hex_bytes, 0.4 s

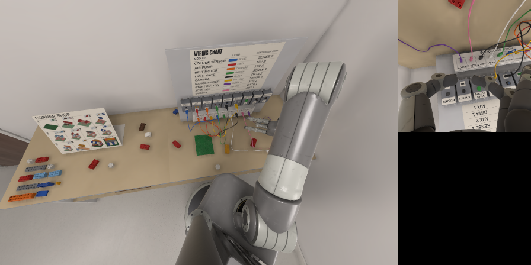R 417 743 472, -24 63 74, -97 -20 -13, 28, tips 0 -27 158, 30 123 158, 0 24 160, -30 122 160. Base. Head 33 62. Camera 923, 0 88 47, 100 0 0

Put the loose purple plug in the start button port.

80C5EE6B0BC6754B14D0E800800800800800800800800800800800800800800800800800
